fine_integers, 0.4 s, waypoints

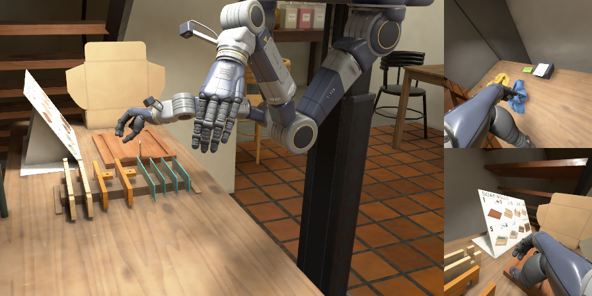R 454 -396 883, 51 -30 -80, 5 -92 38, 20, tips 15 30 124, 23 64 126, 6 65 125, -10 40 66, -21 39 59. L 553 198 1071, 9 -13 -99, -74 -67 2, 96, tips 15 12 123, 21 -106 124, 4 -106 125, -13 -107 122, -28 -104 102. Base. Camera 1014 843 1328, -58 -74 -34, -80 61 3
45380,-39608,88257,26728,2108,7285,1980,1473,2951,12388,2346,6395,12566,635,6468,12527,-985,4021,6580,-2137,3929,5925,55281,19767,107139,27978,-12304,2067,9600,1509,1204,12307,2109,-10570,12422,399,-10624,12529,-1252,-10688,12155,-2813,-10440,10220,0,0,0

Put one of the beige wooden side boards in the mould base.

53399,-36068,88424,26641,8288,6012,1946,1476,3015,12390,2343,6390,12567,555,6425,12527,-990,4033,6552,-2113,3941,5916,55263,19795,107133,27976,-12301,2064,9600,1509,1204,12307,2108,-10570,12422,399,-10624,12529,-1252,-10688,12155,-2813,-10440,10220,3,5,3
